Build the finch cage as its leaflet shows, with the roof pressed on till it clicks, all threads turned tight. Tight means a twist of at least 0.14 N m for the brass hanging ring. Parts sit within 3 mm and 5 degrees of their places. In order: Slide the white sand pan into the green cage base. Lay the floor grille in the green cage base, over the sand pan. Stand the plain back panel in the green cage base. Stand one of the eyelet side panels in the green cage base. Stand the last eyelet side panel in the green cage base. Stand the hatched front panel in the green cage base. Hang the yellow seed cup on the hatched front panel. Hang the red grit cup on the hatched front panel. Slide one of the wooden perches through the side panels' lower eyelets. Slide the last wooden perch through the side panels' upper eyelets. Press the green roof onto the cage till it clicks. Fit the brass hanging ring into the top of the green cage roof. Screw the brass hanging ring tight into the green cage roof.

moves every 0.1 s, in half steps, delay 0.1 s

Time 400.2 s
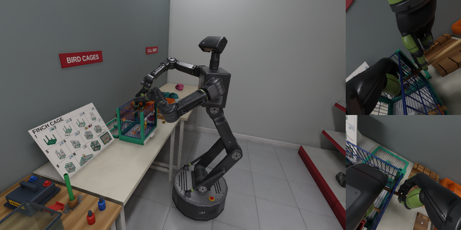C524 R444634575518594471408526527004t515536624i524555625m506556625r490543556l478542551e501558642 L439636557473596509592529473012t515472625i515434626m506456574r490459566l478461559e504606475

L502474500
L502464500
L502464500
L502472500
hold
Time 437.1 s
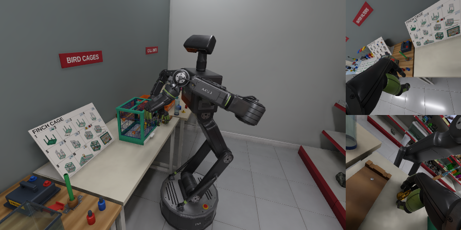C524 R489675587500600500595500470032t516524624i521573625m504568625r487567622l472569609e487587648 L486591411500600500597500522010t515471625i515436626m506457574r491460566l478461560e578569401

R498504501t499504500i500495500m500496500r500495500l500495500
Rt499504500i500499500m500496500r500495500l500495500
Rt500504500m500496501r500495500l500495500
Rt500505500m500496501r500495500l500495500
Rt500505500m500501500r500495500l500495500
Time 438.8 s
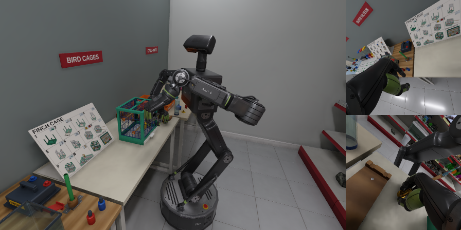C524 R489672587499600500595501470018t516532623i521567624m503564625r487561622l472563609e489585650 L485591411500600500597500522010t515471625i515436626m506457574r491460566l478461560e578569401

R494414492500510500500e523470518
R489404487500516500500t499513496m501491497e525470518
R486396482500520500500
R484392480500520500500
R484394480500520500500
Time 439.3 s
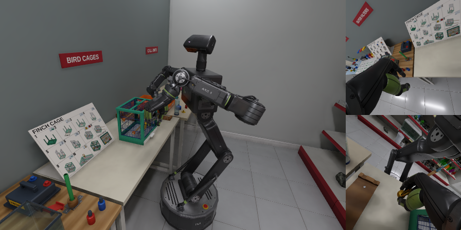C524 R486648584499600500591501458018t516532623i521567624m504564626r487561622l472563609e495577654 L485590411500600500597500522010t515471625i515436626m506457574r491460566l478461560e579568401

R484392482500522500500
R482392479500522498500
R476398472500522498500
R468404462500522500500
R460412452500522500500e458470476
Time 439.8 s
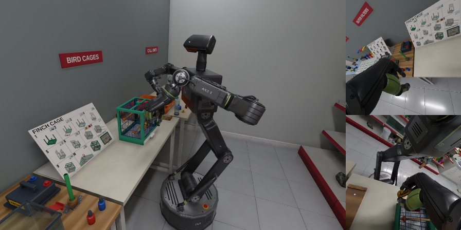C524 R481620577500600501581501441018t516532623i521567624m504564626r487561622l472563609e493572653 L486590411500600500597500522010t515471625i515436626m506457574r491460566l478461560e579568401

R452420443498522500500e447468465
R445430436498522500500
R443442429500522500500
R438458424500522500500t498513496m501490496
R434472421500520500500
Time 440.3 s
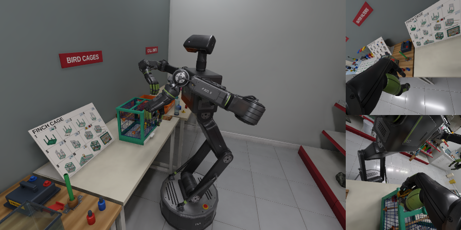C524 R467601560500600501567500426018t516532623i521567624m504564626r487561622l472563609e477564641 L485590411500600500597500522010t515471625i515436626m506457574r491460566l478461560e579568401

R434478421500520502500e445476436
R436482421500520502500e451476435
R446490434500518502500e462484444
R457502449498514501500e471496456
R467518464498512501500e480506471
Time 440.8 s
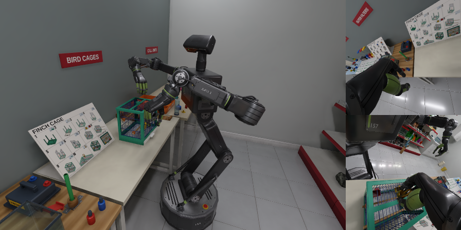C524 R450596540501600501553500415018t515532623i521567624m504564626r487561622l472563609e464560625 L485591411500600500597500522010t515471625i515436626m506457574r491460566l478461560e579568401

R479530477500512502500e487506478
R489522487
R497506497
hold
hold
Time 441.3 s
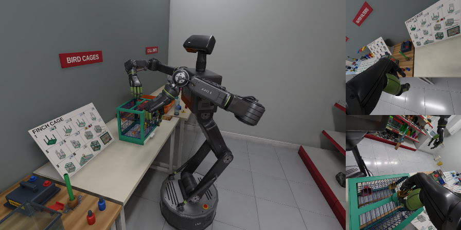C524 R446601535500600500547500412018t515532623i521567624m504564626r487561622l472563609e463561622 L485591411500600500597500522010t515471625i515436626m506457574r491460566l478461560e579569401

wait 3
R503498505
hold
Rt500513496i499497500m500489495
hold
hold
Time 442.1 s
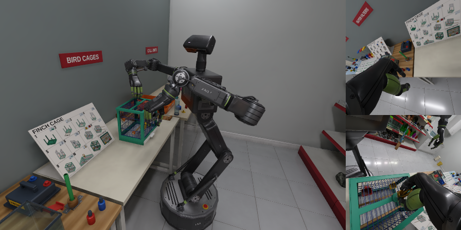C524 R446601535500600500548500412018t515532623i521567625m504563625r487561622l472563609e463561622 L485591411500600500597500522010t515471625i515436626m506457574r491460566l478461560e579569401

R501512504499500506500
R499524504498500510500
R499522504498500508500
R501512502
R501508502
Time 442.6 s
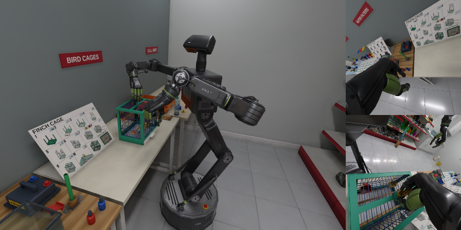C524 R445605535495600499547502412018t515532624i521567625m504563625r487561622l472563609e463563624 L485591411500600500597500522010t515471625i515436626m506457574r491460566l478461560e579569401

R501508502
R501506502
hold
hold
hold
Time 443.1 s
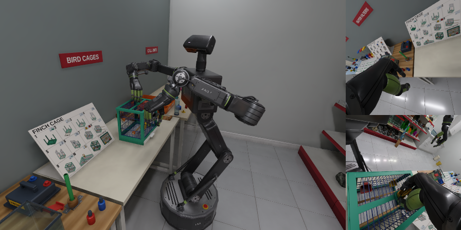C524 R445607535495600499547502412018t515532623i521567625m504563625r487561622l472563609e463563624 L485591411500600500597500522010t515471625i515436626m506457574r491460566l478461560e579569401

hold
hold
R503500503
hold
hold
hold
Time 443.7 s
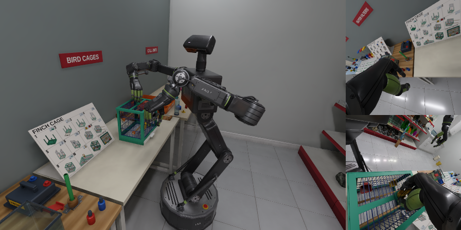C524 R445607535495600499547502412018t515532624i521567625m504563625r487561622l472563609e463563624 L485591411500600500597500522010t515471625i515436626m506457574r491460566l478461560e579569401

R501500502
hold
hold
R501500504500522502500
R503500505498560501500
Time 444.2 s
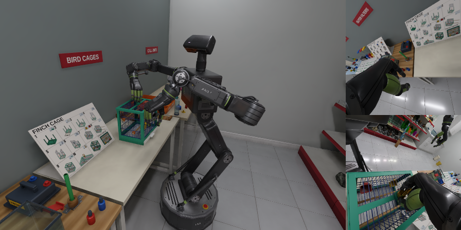C524 R445607535495600500542502409018t515532623i521567625m504563625r487561622l472563609e464563625 L485591411500600500597500522010t515471625i515436626m506457574r491460566l478461560e579569401

R505498505496586501500
R505496505494596501500
R505496503494598501500
R506498501494596501500
R506498499494596501500t500511497i500495499m501488495
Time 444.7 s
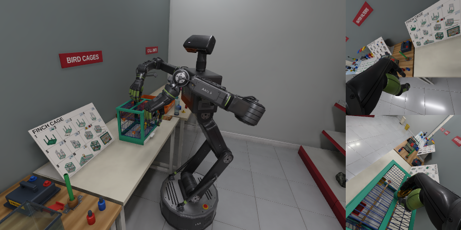C524 R446608535495600500461498408018t514533623i521568625m503564625r487561622l472563609e471558633 L485590411500600500597500522010t515471625i515436626m506457574r491460566l478461560e579569401

R504498499494598501500
R504500499494598501500
R505500497494598501500
R505498497494598501500
R502500499494598501500
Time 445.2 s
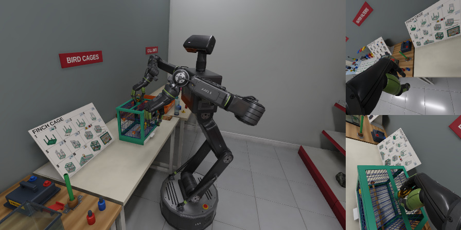C524 R446608535496600499404495474018t513532624i521567625m504564625r487561622l472563609e463552618 L485591411500600500597500522010t515471625i515436626m506457574r491460566l478461560e578569401

R502500499496596501500
R502500499496596501500
R500500498496598499500
R500500498496598499500
R500500498496598499500t502512497m501488495
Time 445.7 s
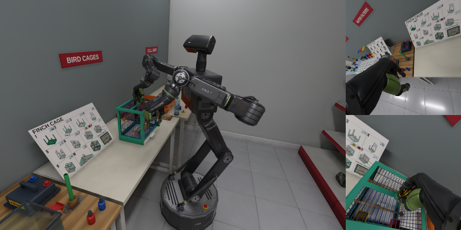C524 R446609534495600499419497558018t513532624i521567625m504564625r487561622l472563609e455552594 L485591411500600500597500522010t515471625i515436626m506457574r491460566l478461560e578569401

R500500498496592499500
R502500500498562500500
hold
hold
hold
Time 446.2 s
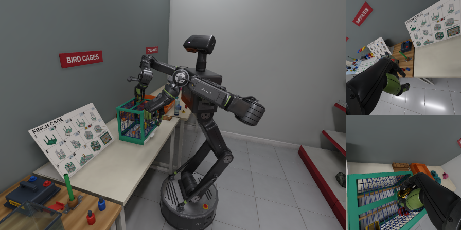C524 R446609534495600500452498588018t515532624i521567625m504563625r487561622l472563609e455551586 L485591411500600500597500522010t515471625i515436626m506457574r491460566l478461560e578569401

R501498502
hold
hold
hold
R501498502
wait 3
Rt501510497i499497499m501492497
Rt500503499i500499500m500497499
Rt500499500i500501500m500501500r500501500l500501500
Rt500497500i500503500m500503500r500504500l500504500
Rt500497500i500503500m500503500
hold
R501498502500494500500t500493500i500504500m500505500r500507500l500507500
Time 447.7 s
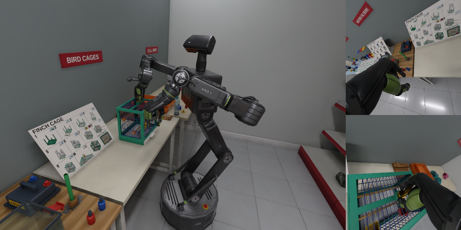C524 R446608534495600499452498588025t514528624i521570625m504567625r487564622l472567609e455551586 L485591411500600500597500522010t515471625i515436626m506457574r491460566l478461560e578569401

R504498501502458500500t500490500i500505500m500508500r500512500l500512500e516454512
R504498501504418501500m500508500l500510500e534414531
R505498503504398501500e532432555
R507498506504394501500t501498500i500501500l501501500
R504498507504394501500
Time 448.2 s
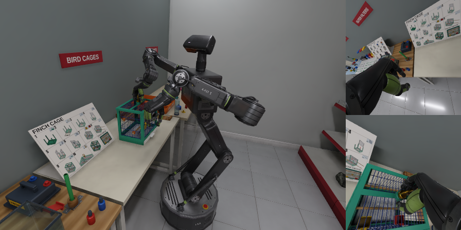C524 R446609534495600499411496546042t514519624i521575625m504576625r487576622l472578609e461539597 L486590411500600500597500522010t515471625i515436626m506457574r491460566l478461560e579568401

R501498506506394501500
R501498506506396501500
R501498506506396499500
R501498506504402499500
R501498506504410501500
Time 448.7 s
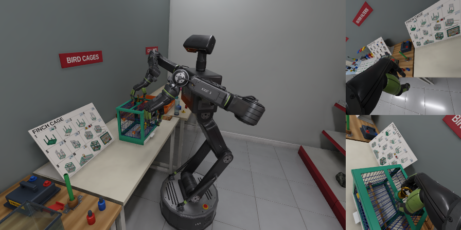C524 R447609535495600500413496452042t515518624i521575625m504576625r487577622l473578609e468548625 L485591411500600500597500522010t515471625i515436626m506457574r491460566l478461560e579568401

R499498506502416500500
R497498505502422500500
R497498505502426500500
R497498503504426501500
R497500503504426501500e483544494
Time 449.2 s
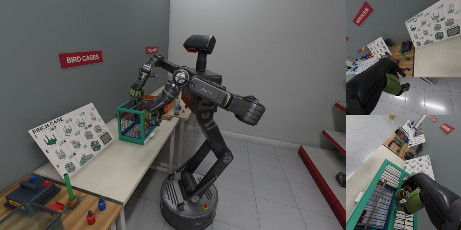C524 R446608535495600499468498405043t515518624i521575625m504576625r487577622l473578609e471554633 L485591411500600500597500522010t515471625i515436626m506457574r491460566l478461560e579568401

R499500504504424501500e473562483
R501500504504414499500
R500498502504408501500
R500496500502432500500
R502498500502470500500
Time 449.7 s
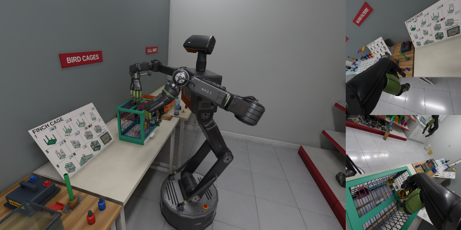C524 R445608535495600499542501409043t515518624i521575625m504576625r487577622l473578609e463565624 L485591411500600500597500522010t515471625i515436626m506457574r491460566l478461560e578569401

hold
Rt500503500i500497500m500497500r500497500l500498500
Rt500504500i500498500m500499500l500497500
Rt500502500i500498500m500498500l500499500
Rt500504500i500498500m500499500l500499500
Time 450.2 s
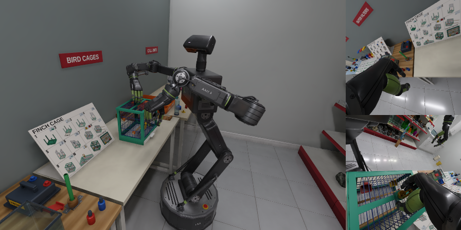C524 R446608535495600499547502412038t515521624i521573625m504574625r487574622l473576609e463565624 L486590411500600500597500522010t515471625i515436626m506457574r491460566l478461560e579569401

Rt500499500i500499500
Rt500499500
Ri500501500
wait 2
R504496501
R506494499
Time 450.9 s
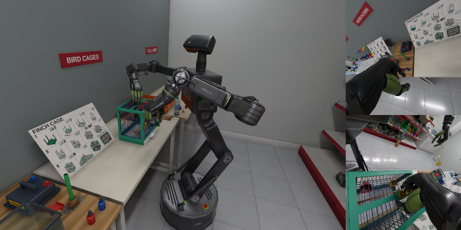C524 R446608535495600499547502412037t515521624i521573625m504573625r487574622l473576609e463565624 L485591411500600500597500522010t515471625i515436626m506457574r491460566l478461560e579569401

R504494499
hold
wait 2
Rt500504500i500495500m500495500r500495500l500496500
hold
Rt500504500i500495500m500495500r500494500l500496500
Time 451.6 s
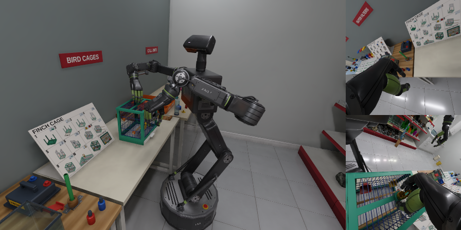C524 R446607535495600499547502412033t515522624i521571625m504571625r487571622l473574609e463565623 L485591411500600500597500522010t515471625i515436626m506457574r491460566l478461560e579569401

Rt500503500i500495500m500495500r500494500l500496500
Rt500503500i500495500m500495500r500494500l500495500
Rt500503500i500495500m500495500r500494500l500495500
Rt500504500i500497500m500495500r500494500l500495500
Ri500501500m500499500r500494500l500494500
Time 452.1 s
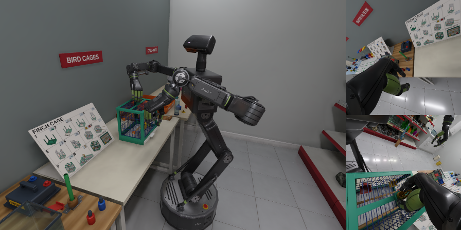C524 R446607535495600499547502412022t515527624i521564626m504564625r487562622l472567609e463565623 L485591411500600500597500522010t515471625i515436626m506457574r491460566l478461560e579569401

Ri500497499m500499499r500497500l500494500
Rt500509497i500493498m500498498
Rt501515495i499490497m501495498
Rt501515495i499490497
R502498500498522500500t501515496i499490497m500494498r500499500l500499500
